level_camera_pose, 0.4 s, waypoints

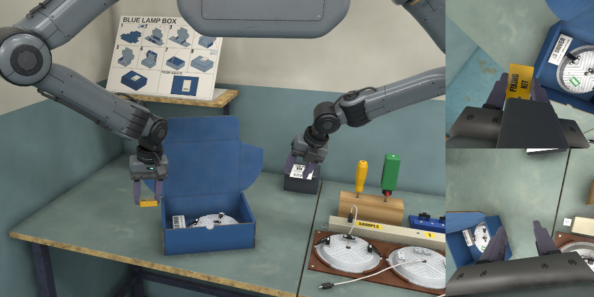R 227 506 1128, -28 90 33, 96 29 0, 50. L -203 530 994, -12 99 8, 95 9 29, 44. Base. Camera 687, 0 36 93, 100 -1 0
R557626532472590533596529500050 L449633499488599508595509529044 B500500500

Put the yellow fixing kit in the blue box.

L470636504492599506598507516040
